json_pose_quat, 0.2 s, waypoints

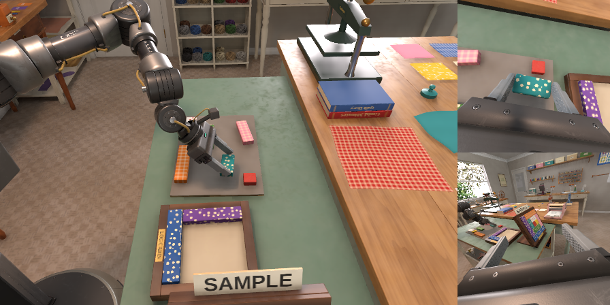R 429 -383 292, 76 65 -7, 65 -75 12, 110. L 600 370 77, 70 6 -71, 9 -100 0, 74. Base. Camera 708 -221 681, -13 71 -69, 98 17 0
{"right": {"position": [0.429, -0.383, 0.292], "rotation": [0.198, -0.668, -0.296, -0.653], "gripper": 0.110}, "left": {"position": [0.600, 0.370, 0.077], "rotation": [0.018, -0.924, -0.041, -0.379], "gripper": 0.074}, "base": [0.000, 0.000, 0.000]}

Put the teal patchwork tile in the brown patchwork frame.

{"right": {"position": [0.429, -0.382, 0.292]}, "left": {"position": [0.601, 0.351, 0.090], "rotation": [-0.014, -0.925, 0.036, -0.379], "gripper": 0.064}}
